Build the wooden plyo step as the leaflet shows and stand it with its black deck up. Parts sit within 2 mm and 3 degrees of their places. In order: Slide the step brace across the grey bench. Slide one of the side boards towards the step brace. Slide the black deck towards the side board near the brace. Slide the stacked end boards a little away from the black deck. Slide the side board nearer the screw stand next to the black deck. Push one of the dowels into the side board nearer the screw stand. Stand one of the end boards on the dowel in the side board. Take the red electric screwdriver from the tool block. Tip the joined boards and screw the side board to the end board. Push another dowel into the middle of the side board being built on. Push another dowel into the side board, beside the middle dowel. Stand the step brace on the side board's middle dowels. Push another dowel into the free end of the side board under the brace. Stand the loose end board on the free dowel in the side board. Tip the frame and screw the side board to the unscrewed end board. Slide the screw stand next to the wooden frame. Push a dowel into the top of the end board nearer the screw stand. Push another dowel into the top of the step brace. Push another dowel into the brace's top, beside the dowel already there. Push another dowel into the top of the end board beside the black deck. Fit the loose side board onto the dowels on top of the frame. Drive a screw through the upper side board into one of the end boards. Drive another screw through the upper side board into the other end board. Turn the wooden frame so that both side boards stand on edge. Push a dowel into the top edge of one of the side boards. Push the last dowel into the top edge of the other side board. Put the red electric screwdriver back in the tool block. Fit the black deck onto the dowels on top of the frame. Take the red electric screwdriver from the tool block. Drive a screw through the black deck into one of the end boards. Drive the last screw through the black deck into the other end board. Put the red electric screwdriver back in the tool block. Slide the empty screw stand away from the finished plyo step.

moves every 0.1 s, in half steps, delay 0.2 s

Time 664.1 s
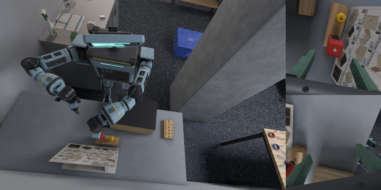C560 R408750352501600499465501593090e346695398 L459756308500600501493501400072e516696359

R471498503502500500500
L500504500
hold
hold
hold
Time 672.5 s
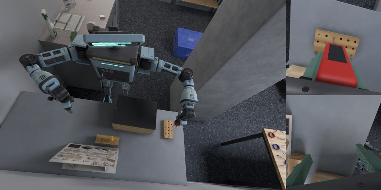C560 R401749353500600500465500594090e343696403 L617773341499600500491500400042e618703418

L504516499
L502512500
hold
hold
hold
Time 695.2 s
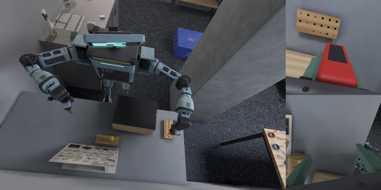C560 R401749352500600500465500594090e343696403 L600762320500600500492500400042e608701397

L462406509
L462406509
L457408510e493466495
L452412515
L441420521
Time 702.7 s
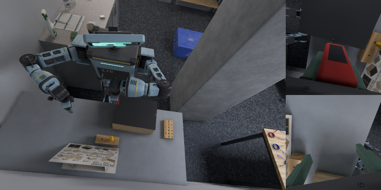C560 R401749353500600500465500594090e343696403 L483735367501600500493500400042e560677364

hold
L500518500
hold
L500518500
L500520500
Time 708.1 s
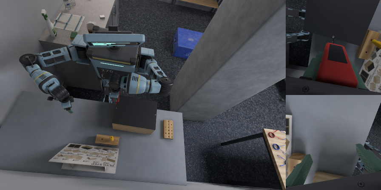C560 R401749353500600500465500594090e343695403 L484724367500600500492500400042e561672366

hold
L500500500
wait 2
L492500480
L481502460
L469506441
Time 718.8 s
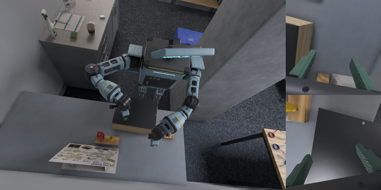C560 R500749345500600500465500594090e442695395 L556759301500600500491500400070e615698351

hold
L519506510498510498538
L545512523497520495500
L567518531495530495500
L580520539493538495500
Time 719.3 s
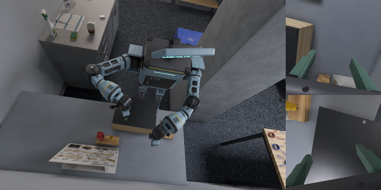C560 R500749345501600500465500594090e442695395 L558759302501600499488499401074e618698351

L587522545493540493500
L589524547494542491500
L586528551494546491500
L581532554493546493500
L576536559494548491500
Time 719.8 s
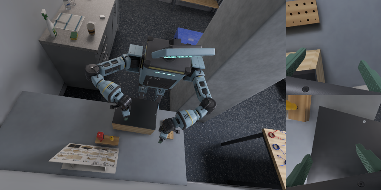C560 R500749345500600500465500594090e442695395 L582765314506599489451494413108e652696350

L570540562494548491500
L563544567492550490500
L552548571492550490500
L541554575492548490500e539512518
L530558579492548490500
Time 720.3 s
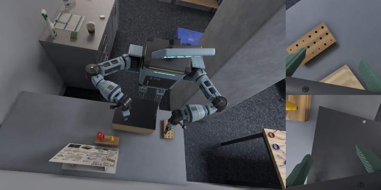C560 R500749345500600500465500594090e442695395 L602776330506597477416492446108e673698356

L522560579492550490500
L520562579492548490500
L517562574491544492500
L514562566493540493500e512562512
L510558543495528495500e510562514
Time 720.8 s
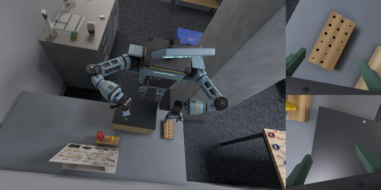C560 R500749345500600500465500594090e442695395 L610792352501594467401497490108e678707359

L505550519498512498500
L501530504
L500508500500500500500
L500500500
hold
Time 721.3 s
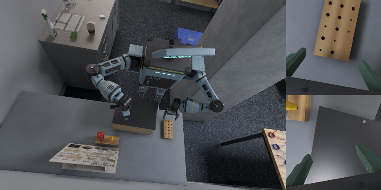C560 R500749345500600500465500594090e442695395 L611804360498593464400500507108e678716361

L500502500
L499518496e503520507
L500536490e508538514
L502546488e504538513
L502550488e495530505
L500544488
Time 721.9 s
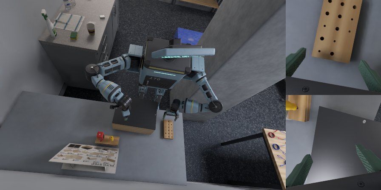C560 R500749345500600500465500594090e442695395 L611810358498593465400500506108e679723363

L500538488
L500520492
hold
hold
hold
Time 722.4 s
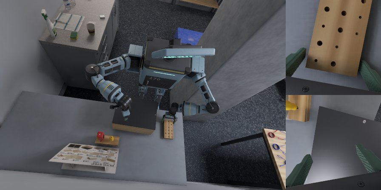C560 R500749345500600500465500594090e442695395 L612819356498593464400500506108e677727363

hold
L500500500500500500477
hold
hold
hold
hold
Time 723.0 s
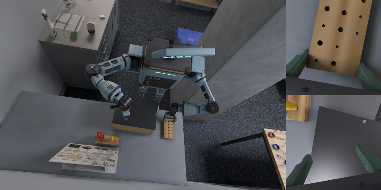C560 R500749345500600500465500594090e442695395 L612819356498593464400500506090e677727363

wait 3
L502500490
L506500469
L510500445
L513498429
L515498421
L515498421
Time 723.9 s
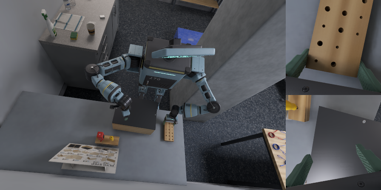C560 R500749345500600500465500594090e442695395 L613819346497594465400500507090e678723362

L515498421
L515498421498500500505e488480488
L515498419
L515498421
L515496419
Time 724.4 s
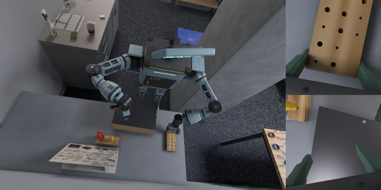C560 R500749345500600500465500594090e442696395 L617819324497593465400499507090e676718360

L515498421e487510495
L515498421e486514497
L517498422
L515496421
L515496421
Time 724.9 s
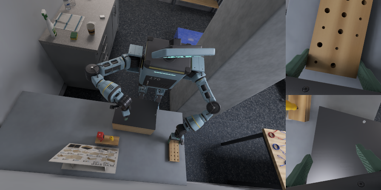C560 R500749345500600500465500594090e442695395 L621819302497594465400499507090e671719358

L512496423
L514496423
L513496429
L511496441496500497500
L508498455
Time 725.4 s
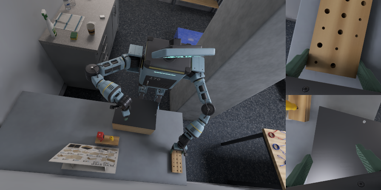C560 R500749345500600500465500594090e442695395 L625819281497594465400499507090e660724355

L507498463
L505498474
L502498488
L501498496
hold
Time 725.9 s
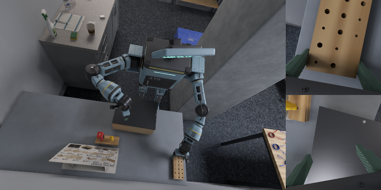C560 R500749345500600500465500594090e442695395 L626819273497593464400500507090e652728354

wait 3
L500496500
hold
hold
L500498498
hold
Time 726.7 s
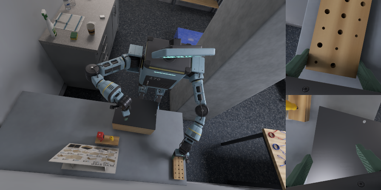C560 R500749345500600500465500594090e442695395 L626819273497593464400500507090e652728354

L500498500500500500518
hold
L502500500
hold
L502498500
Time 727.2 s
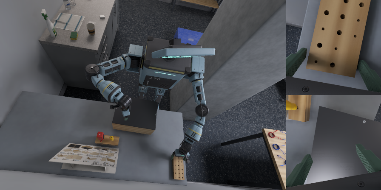C560 R500749345500600500465500594090e442695395 L626818272497593465400500507108e652728354

R497496504 L501484504
R495492507 L500466508
R494488511 L502448513
R492486513 L501436516
R489484516 L501428525
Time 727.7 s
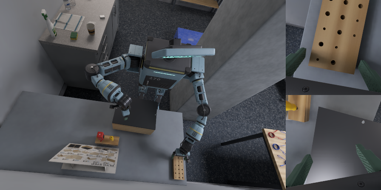C560 R500748346500600500465500594090e441695397 L626813274497593464400500507108e658722354

R486482518 L497424536
R486480520 L496428554
R486476522 L495436568
R486476522 L496442577502498502500e554444524
R486478520 L493444580
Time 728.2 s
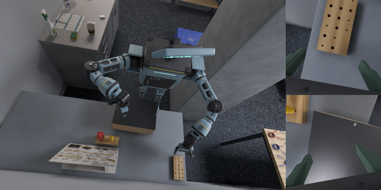C560 R496743351501600500465500594090e438694402 L626793284498593464400500507108e674705357

R486480520 L493444582
R486482518 L493444580
R489486514 L493446578
R494488511 L495450572
R494490509 L495460560
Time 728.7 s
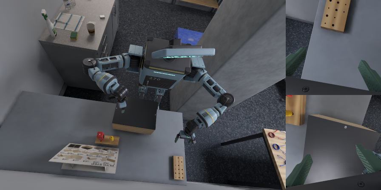C560 R493738356501600500465500594090e436693408 L625777306497593464400500507108e687694365

R495492507 L496472542
R497496504 L498484522
R498498500
hold
hold
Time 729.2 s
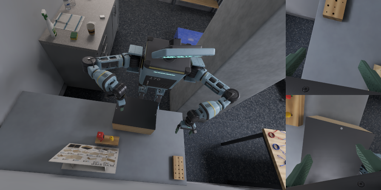C560 R491736358501600500465500594090e435693409 L624769318498593464400500507108e691691369

hold
hold
hold
L500502500
hold
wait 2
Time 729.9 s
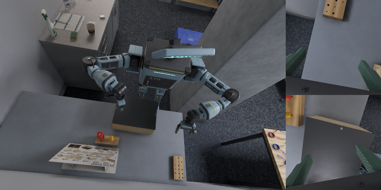C560 R491735358501600500465500594090e435693409 L624769318498593464400500507108e691691369

hold
hold
hold
hold
hold
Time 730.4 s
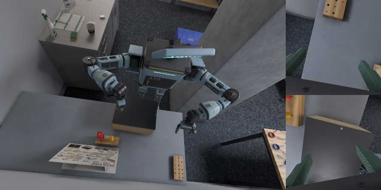C560 R491735358501600500465500594090e435693409 L624769318498593464400500507108e691691369

hold
hold
hold
hold
hold
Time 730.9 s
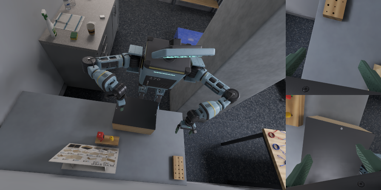C560 R491735358501600500465500594090e435693409 L624769318498593464400500507108e691691369

done
